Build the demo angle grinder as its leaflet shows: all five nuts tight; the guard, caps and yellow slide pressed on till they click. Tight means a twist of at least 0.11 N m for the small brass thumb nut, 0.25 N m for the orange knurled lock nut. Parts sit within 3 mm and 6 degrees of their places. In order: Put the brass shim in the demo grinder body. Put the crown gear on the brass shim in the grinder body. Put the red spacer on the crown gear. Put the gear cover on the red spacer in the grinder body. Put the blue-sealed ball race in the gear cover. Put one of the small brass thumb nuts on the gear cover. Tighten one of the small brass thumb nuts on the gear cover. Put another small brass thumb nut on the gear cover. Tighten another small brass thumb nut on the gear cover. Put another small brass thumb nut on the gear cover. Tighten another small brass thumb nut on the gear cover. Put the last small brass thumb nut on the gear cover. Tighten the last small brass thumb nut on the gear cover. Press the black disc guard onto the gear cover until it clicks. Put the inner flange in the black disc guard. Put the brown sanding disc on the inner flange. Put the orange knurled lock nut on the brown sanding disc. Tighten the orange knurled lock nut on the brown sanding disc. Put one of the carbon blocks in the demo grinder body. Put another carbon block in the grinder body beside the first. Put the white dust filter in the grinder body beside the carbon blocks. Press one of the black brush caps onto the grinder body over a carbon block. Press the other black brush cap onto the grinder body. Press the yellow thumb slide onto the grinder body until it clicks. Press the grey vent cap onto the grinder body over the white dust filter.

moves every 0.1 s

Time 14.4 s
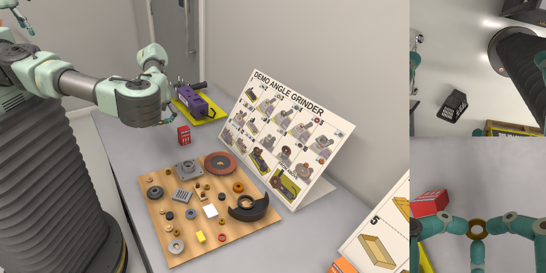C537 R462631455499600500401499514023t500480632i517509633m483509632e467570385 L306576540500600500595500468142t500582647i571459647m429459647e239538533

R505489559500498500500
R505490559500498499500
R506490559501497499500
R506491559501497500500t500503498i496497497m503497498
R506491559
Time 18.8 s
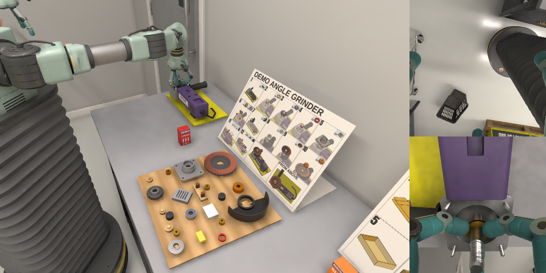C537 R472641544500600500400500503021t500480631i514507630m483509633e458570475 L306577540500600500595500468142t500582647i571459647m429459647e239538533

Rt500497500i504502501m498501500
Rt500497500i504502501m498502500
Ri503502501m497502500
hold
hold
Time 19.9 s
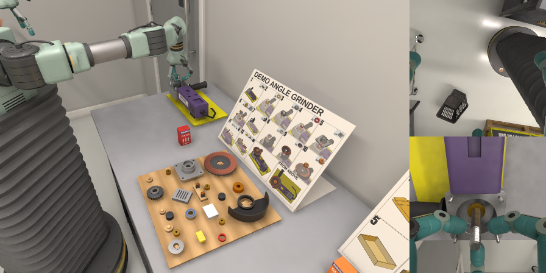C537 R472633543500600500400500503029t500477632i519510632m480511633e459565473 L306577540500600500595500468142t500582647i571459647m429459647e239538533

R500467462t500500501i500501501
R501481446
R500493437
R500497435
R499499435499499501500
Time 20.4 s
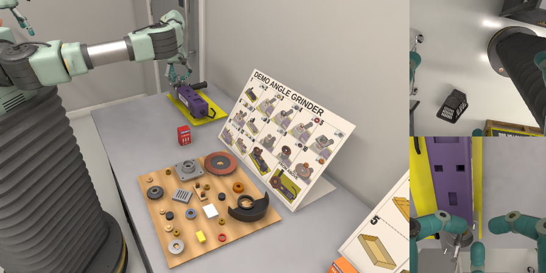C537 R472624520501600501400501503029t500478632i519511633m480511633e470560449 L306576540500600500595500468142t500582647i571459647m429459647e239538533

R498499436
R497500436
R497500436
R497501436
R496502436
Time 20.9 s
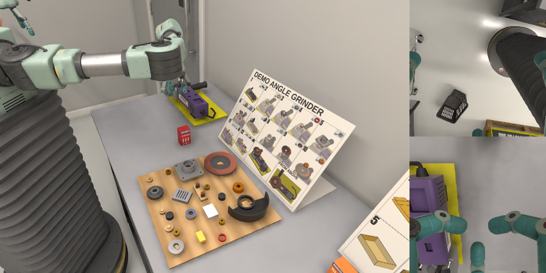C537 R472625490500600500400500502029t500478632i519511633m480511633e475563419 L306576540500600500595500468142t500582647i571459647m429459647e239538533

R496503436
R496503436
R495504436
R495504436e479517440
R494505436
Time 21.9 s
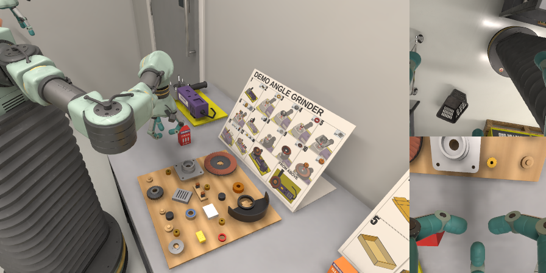C537 R468631430500600500400500502029t500478632i519511633m480511633e452575362 L306576540500600500595500468142t500582647i571459647m429459647e239538533

R492512438
R492514438
R492517440
R493519442e450502469
R493522451
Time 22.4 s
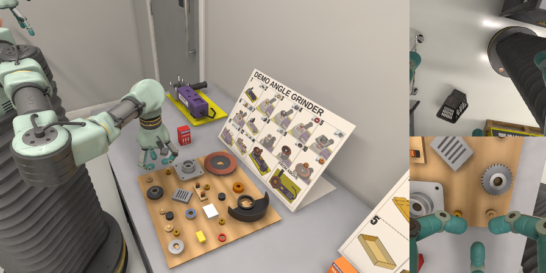C537 R465639402500600500400500502029t500478632i519511633m480511633e428575342 L306576540500600500595500468142t500582647i571459647m429459647e239538533

R494524461
R496522475e482501492
R498519486e492497496
R499511494e499495499
hold
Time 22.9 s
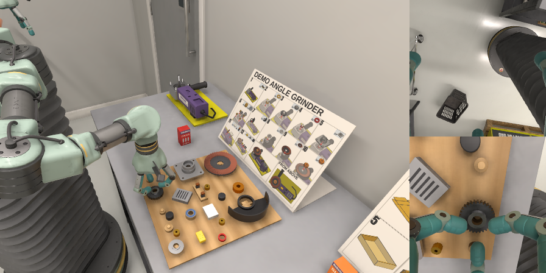C537 R463648390500600500400500502029t500478632i519511633m480511633e419576338 L306576540500600500595500468142t500582647i571459647m429459647e239538533

hold
hold
R499503499
R500507499e503499501
R500510500e505498502
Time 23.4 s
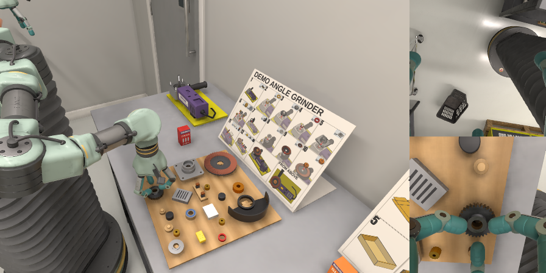C537 R464651390500600500400500502029t500478632i519511633m480511633e419576338 L306577540500600500595500468142t500582647i571459647m429459647e239538533

R500509500e506495502
R499507500e504495501
R499505499e503496501
Re501498500
hold
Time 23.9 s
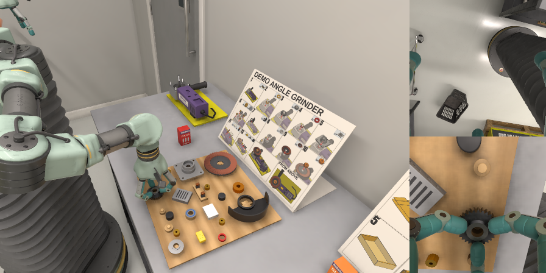C537 R464654390500600500400500502029t500478632i519511633m480511633e421574339 L306577540500600500595500468142t500582647i571459647m429459647e239538533

hold
Rt500504500i496498500m504498499
Rt500505500i496497500m505497499
Ri496497500
Rt500504500i496497500m504498500
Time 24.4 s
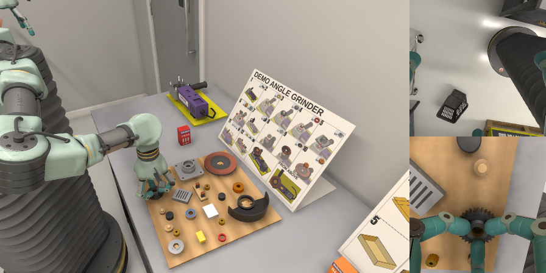C537 R464654390500600500400500502020t500482633i515509633m484509632e421574339 L306576540500600500595500468142t500582647i571459647m429459647e239538533

Rt500499500i495497500m499500500
Rt500500499i498499499m502499499
Rt500502498i496498496m504497497
Rt500503498m505497497
hold
R499496500i498499499
R499493500m504497498
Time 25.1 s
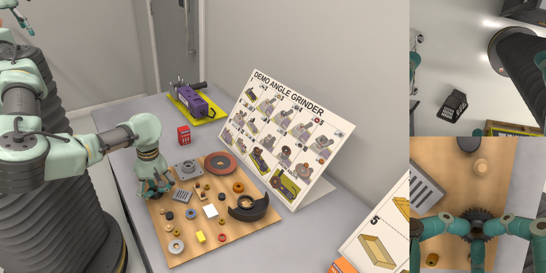C537 R464653390500600500400500502020t500481632i514508632m484509632e421574338 L306577540500600500595500468142t500582647i571459647m429459647e239538533

R499489499
R499487499
R499484499
R499483500i496498497
R499488500m504497497
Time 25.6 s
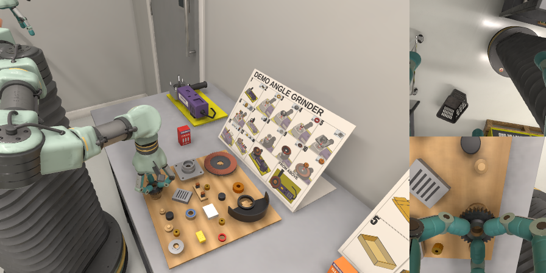C537 R464647390500600500400500502019t500481632i514508632m484509633e420570338 L306576540500600500595500468142t500582647i571459647m429459647e239538533

Rt500504498i495497497m505496497
R499498499
hold
Ri496497497
R499496501
R500488507
R501479517
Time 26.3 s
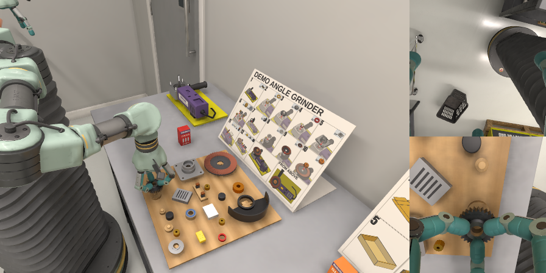C537 R464645391500600500400500502019t500481633i514508633m484509633e421569338 L306576540500600500595500468142t500582647i571459647m429459647e239538533

R503475532
R505475546e537498519
R506477555e547501528
R506480559e550504534
R506483560
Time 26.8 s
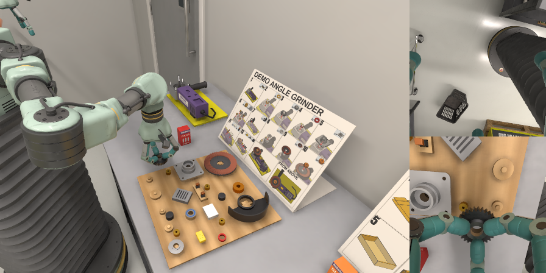C537 R466635412500600499400500502019t500481633i514508633m484509633e438568348 L306577540500600500595500468142t500582647i571459647m429459647e239538533

R505485560
R505486559
R504487560
R504487561e540503555
R504488561
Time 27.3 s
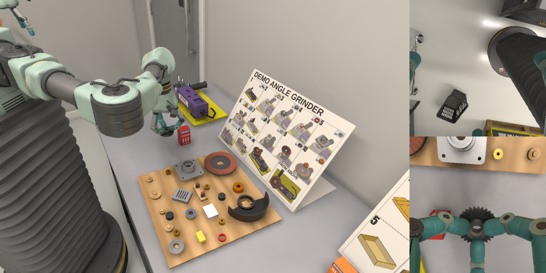C537 R469629441500600499400500502019t500481633i514508633m484509633e460568371 L306576540500600500595500468142t500582647i571459647m429459647e239538533

R504489561
R503490560501500500500
R502490560
R502490561
R502491561
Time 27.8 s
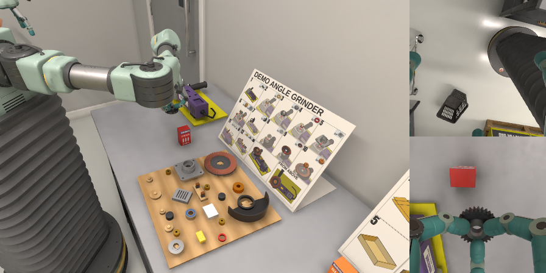C537 R471625470499600500400499502019t500481633i514508633m484509633e472567399 L306576540500600500595500468142t500582647i571459647m429459647e239538533

R502492561
R502492561
R501492561e502494564 Le501501501
R500493561e498493564
R500493561
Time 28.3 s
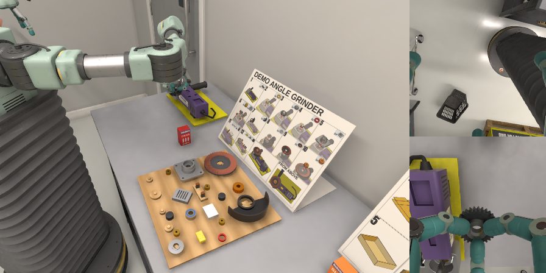C537 R472623499499600500400499502019t500481633i514508633m484509633e474565429 L306576540500600500595500468142t500582647i571459647m429459647e239538533

R500494561t500505497i497497498m505496496
R499495561
R499496561
R498497559
R498499552
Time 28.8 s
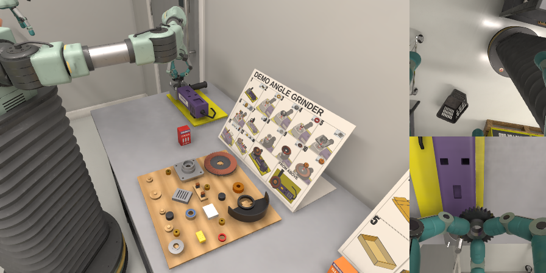C537 R472621529499600500400499502019t500481633i515508633m485509632e467563458 L306577540500600500595500468142t500582647i571459647m429459647e239538533

R498500544
R499502532
R499503522
R499503510
R499500503
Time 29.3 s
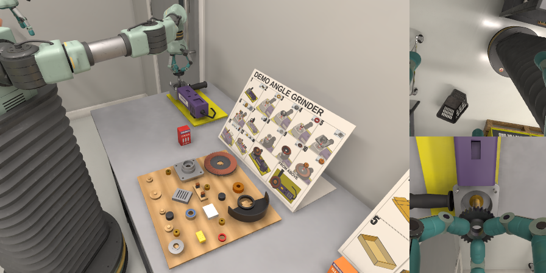C537 R472623544499600500400499502019t500481633i515508633m485509632e458564474 L306577540500600500595500468142t500582647i571459647m429459647e239538533

hold
hold
hold
R498501499499500499500
R498504500498500498500m504495497
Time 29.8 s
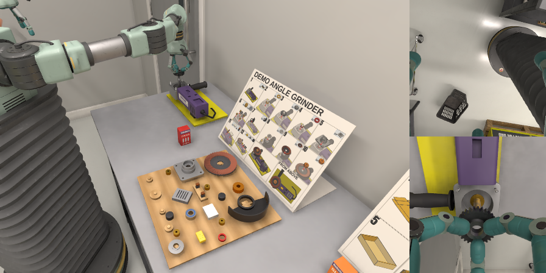C537 R472623544500600500400500502019t500481633i515508633m485509632e458564474 L306576540500600500595500468142t500582647i571459647m429459647e239538533

R498506500
R498507499
R499509498
R499511498
R499511499
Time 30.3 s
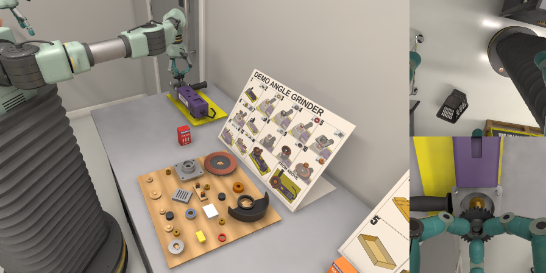C537 R472628544501600498400501502019t500481633i515508633m484508632e457566475 L306577540500600500595500468142t500582647i571459647m429459647e239538533

R499510499
R499509499
R499508498
R499509498
R499512498
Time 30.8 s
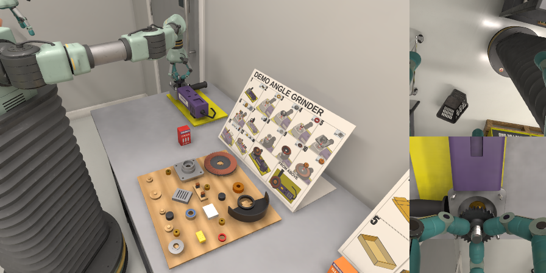C537 R472633544501600498400501502019t500481633i515508633m484508632e457569475 L306577540500600500595500468142t500582647i571459647m429459647e239538533

R499513499
R499513499
R499511499
R499510498t500504497i498498498m503497497
R499506499t500501499i499499499m501499499
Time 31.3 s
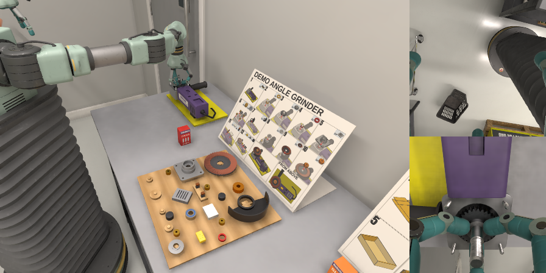C537 R472640544501600498400501502019t500481633i515508633m484508632e457573476 L306577540500600500595500468142t500582647i571459647m429459647e239538533

Rt500499500i501500500m499500500
Rt500497500i502501500m498501500
Rt500496500i505503500m496503500
Ri504503500
Ri503503500
